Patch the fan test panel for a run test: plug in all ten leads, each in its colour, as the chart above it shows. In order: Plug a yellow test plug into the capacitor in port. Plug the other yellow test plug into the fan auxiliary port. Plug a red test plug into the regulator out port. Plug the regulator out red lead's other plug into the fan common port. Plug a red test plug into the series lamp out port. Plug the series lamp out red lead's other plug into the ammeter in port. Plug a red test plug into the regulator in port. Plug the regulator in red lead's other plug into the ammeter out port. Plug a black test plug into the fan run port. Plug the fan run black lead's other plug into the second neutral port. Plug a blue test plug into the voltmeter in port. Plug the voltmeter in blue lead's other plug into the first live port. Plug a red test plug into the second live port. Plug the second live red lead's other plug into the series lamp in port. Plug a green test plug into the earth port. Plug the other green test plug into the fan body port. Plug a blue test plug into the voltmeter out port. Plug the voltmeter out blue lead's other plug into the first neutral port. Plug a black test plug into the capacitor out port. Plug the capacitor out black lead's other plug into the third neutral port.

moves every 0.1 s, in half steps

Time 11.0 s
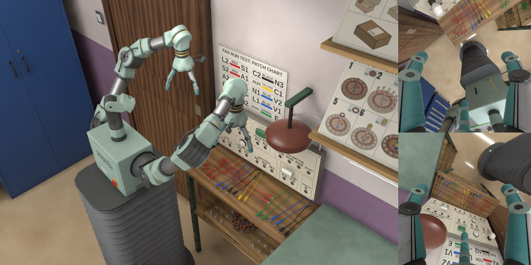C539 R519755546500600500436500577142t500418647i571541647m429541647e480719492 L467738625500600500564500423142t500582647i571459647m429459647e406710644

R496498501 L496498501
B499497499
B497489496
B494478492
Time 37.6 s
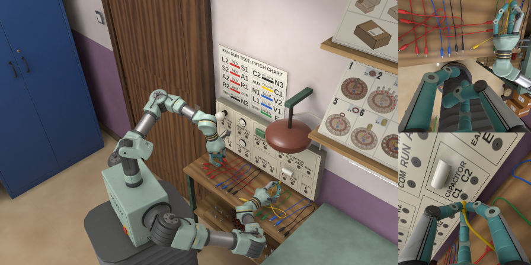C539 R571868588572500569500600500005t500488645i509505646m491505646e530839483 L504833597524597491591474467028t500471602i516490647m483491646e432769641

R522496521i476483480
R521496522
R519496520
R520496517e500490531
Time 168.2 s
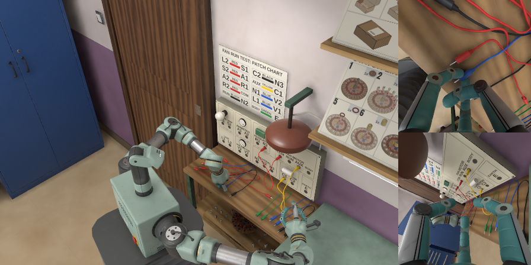C539 R578838525503500600500600500039t500472646i524514646m476514647e545791423 L506887606519597517571474565019t500472603i511496645m489497645e441806635

Li493499498m508499497
hold
Lt500500498m507499497
hold
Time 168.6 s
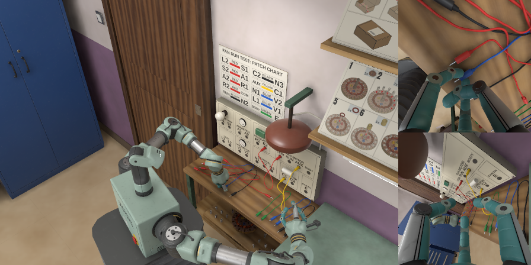C539 R578838525503500600500600500039t500472646i524514646m476514647e545791423 L506887606520597517571474565019t500472602i512496645m489496645e441806635

hold
hold
L497498500
hold
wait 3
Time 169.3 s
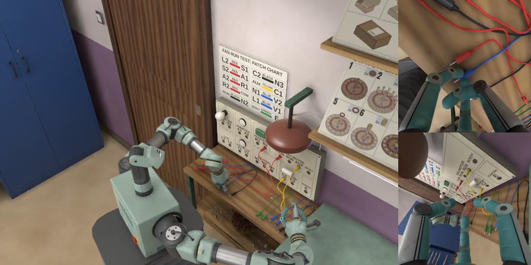C539 R578838525503500600500600500039t500472646i524514646m476514647e545791423 L506887606519597517571474565019t500472601i512496645m489496645e441806635

L496490501
L493480504500502500500
L479468515500512500500
L463462528500522500500
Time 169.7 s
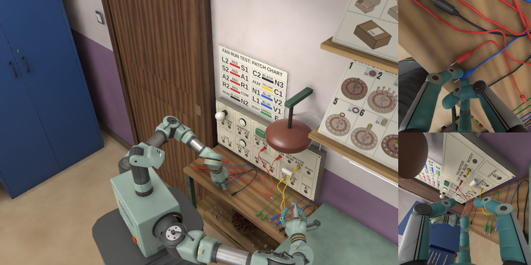C539 R578838525503500600500600500039t500472646i524514646m476514647e545791423 L505884607520597517573474563019t500472601i512495646m489495645e440805635

L443462544500534500500e422466531
L429468559500544500500e399468535
L424480568500552500500e391474531
L428494570500554500500e390480527
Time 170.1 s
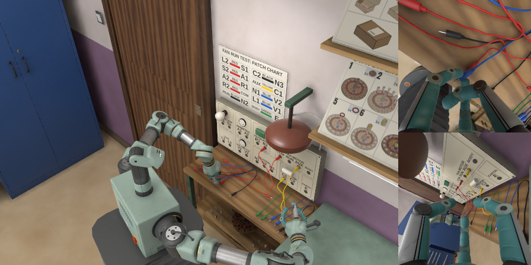C539 R578838525503500600500600500039t500472646i524514646m476514647e545791423 L495880615523597512585474546019t500472601i512495646m489495645e426800640

L443512550500542500500
L459524526
L477532506500510500500
L487532497
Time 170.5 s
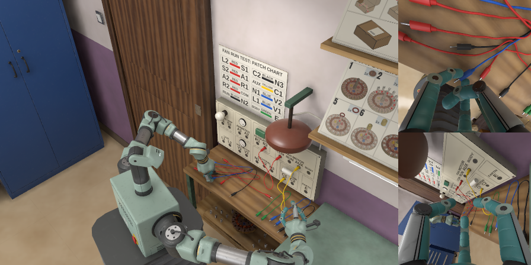C539 R578838526503500600501600500039t500472646i524514646m476514647e545791423 L489883619525597509591474533019t500472601i512495646m489495645e416800642

L493522495
hold
hold
L499500498
hold
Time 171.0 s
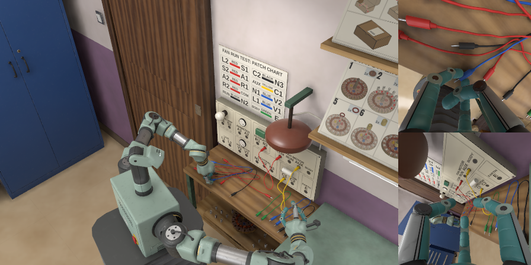C539 R578838526503500600500600500039t500472646i524514646m476514647e545791423 L489886619524597509591474533019t500472601i512495646m489495645e416802642

hold
hold
hold
Lt500500502i508496500m492495499
Lt500500499i508495499
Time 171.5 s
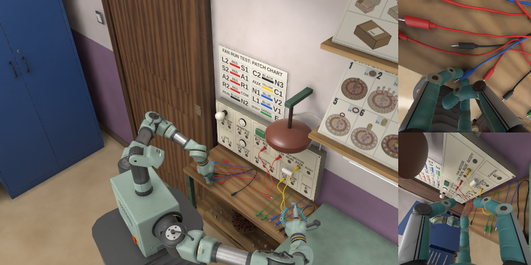C539 R578838526503500600500600500039t500472646i524514646m476514647e545791423 L489886619524597509591474533021t500472601i513494646m488494644e416802642

Li508495499m492496499
Lt500500499i503498500m496497501
Li499500501m500499502
Lt500500501i497500502m502500503
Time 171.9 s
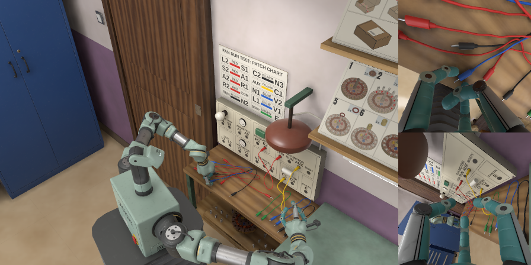C539 R578838525503500600500600500039t500472646i524514646m476514647e545791423 L489886619524597509591474533032t500472600i519490645m481490645e416802642

Lt500500501
Lt500500502m502501501
hold
Li499501500
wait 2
L499490498
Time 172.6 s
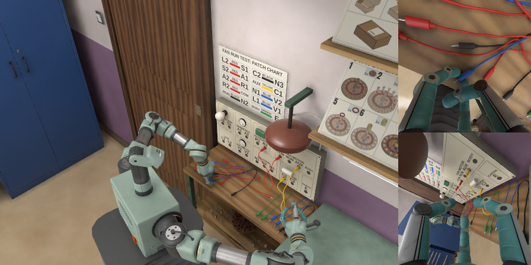C539 R578838526503500600500600500039t500472646i524514646m476514647e545791423 L489886619524597509591474534028t500472602i516491647m483491647e416802642

L499482496500496500500
L508470485502486499500i501499500
L518462475502472499500
L536458462500456500500
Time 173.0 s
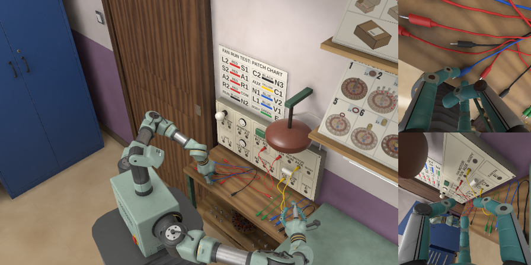C539 R578838526503500600501600500039t500472646i524514646m476514647e545791423 L490883618524596510589474538028t500472603i517491647m483491647e417801642

L550460456500444500500
L552466459500444500500
L543472470500452500500
L527480483
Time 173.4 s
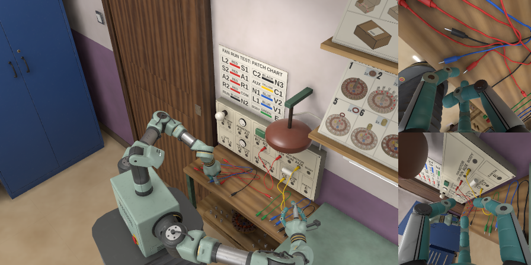C539 R578838525503500600500600500039t500472646i524514646m476514647e545791423 L497878612520597516575474560029t500472602i517490647m483491647e429800639

L514488491
hold
hold
L497498500500498500500
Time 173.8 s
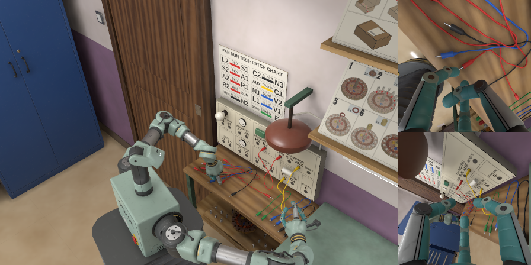C539 R578838525503500600500600500039t500472646i524514646m476514647e545791423 L499877611519597518571474565029t500472602i517490647m483491647e432799639

L497498500
hold
L498500501
L501504504
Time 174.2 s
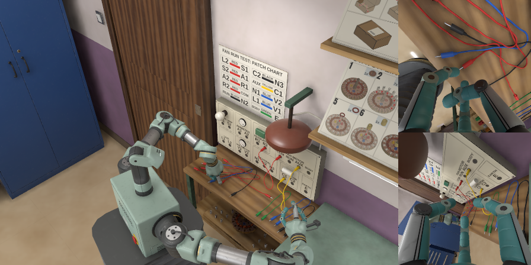C539 R578838525503500600500600500039t500472646i524514646m476514647e545791423 L499877611519597518571474566029t500472603i517490647m483491647e432800639

L506514508
L511526514499498498500
L517538517
L515544518
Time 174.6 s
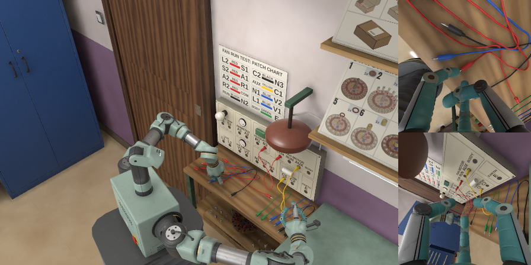C539 R578838525503500600500600500039t500472646i524514646m476514647e545791423 L501880613519597518570474566029t500472602i517490647m483491647e433802638

L513542515502498499500
L509534511
L505524506
hold
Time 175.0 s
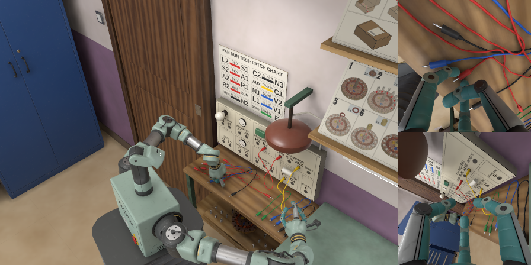C539 R578838525503500600500600500039t500472646i524514646m476514647e545791423 L503886615519596518570474567029t500472603i517490647m483491647e434805637

hold
hold
Li499499501m500499501
hold
Lm499498502
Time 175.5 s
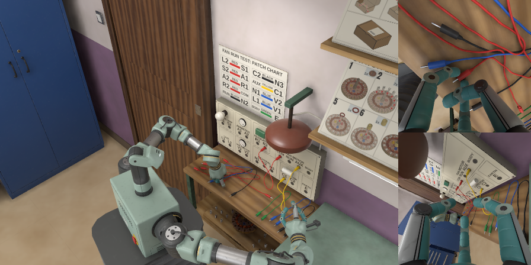C539 R578838525503500600500600500039t500472646i524514646m476514647e545791424 L503886615519596518569473567028t500472602i516491647m484491647e434806637

Li491504501m508504501
Li483509490m516509491
Li485507491m514508491
Li490503493m509503494
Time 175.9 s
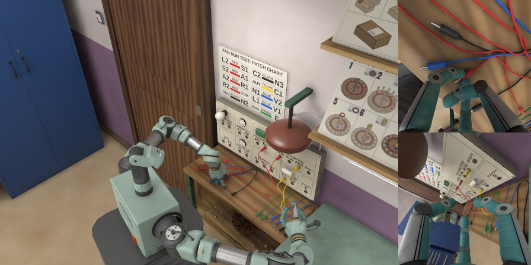C539 R578838526503500600500600500039t500472646i524514646m476514647e545791424 L503887615519596518569474567018t500472602i511498644m488497644e434806637

Li491499496m509499496
hold
Lt500500498
hold
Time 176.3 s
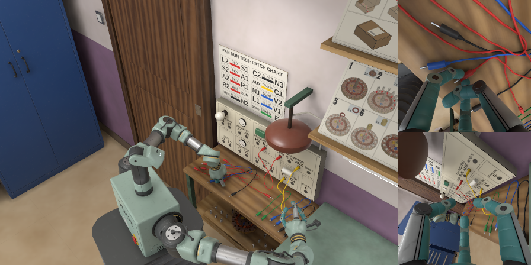C539 R578838525503500600500600500039t500472646i524514646m476514647e545791423 L503887615519596518569473567019t500472601i511497644m488496645e434806637

hold
hold
L497490500e503492500
L499480496500498500500e507484499
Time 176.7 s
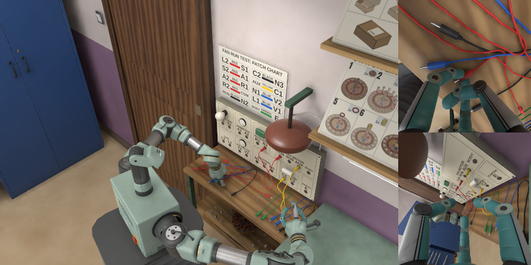C539 R578838525503500600500600500039t500472646i524514646m476514647e545791423 L503887615519596518569473567019t500472601i511496644m488496645e434806637

L507470484500494500500
L519462466500490500500
L533462446500486500500
L545464432500482500500
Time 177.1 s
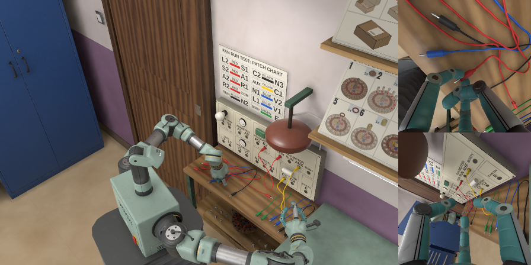C539 R578838525503500600500600500039t500472646i524514646m476514647e545791423 L506882610518596519566473570019t500472601i511496644m488496645e438803636

L554472424500480500500
L560480422500480500500
L564486424500482500500
L567490424499484498500
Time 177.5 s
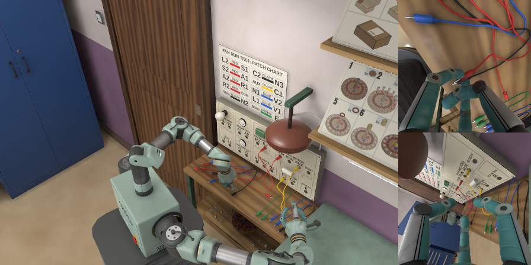C539 R578838525503500600500600500039t500472646i524514646m476514647e545791423 L515879599516596521559474577019t500472601i511496644m488496645e451802630

L563498422499488498500
L554508421
L541522424500498500500
L528532433500502500500
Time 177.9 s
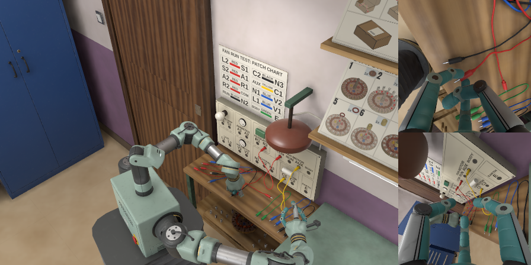C539 R578838525503500600500600500039t500472646i524514646m476514647e545791423 L524880588515597521556474579019t500472601i511496644m488496645e463804621

L514536452
L507532471
L501522486
hold
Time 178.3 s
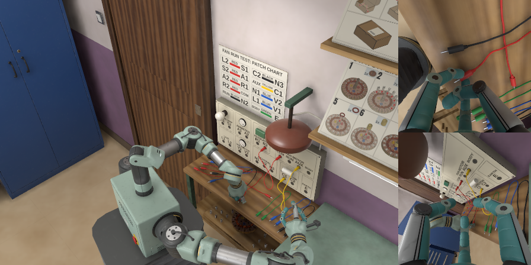C539 R578838525503500600500600500039t500472646i524514646m476514647e545791423 L526885583515597521556474578019t500472601i511496644m488496645e467808617

L497504500
hold
hold
hold
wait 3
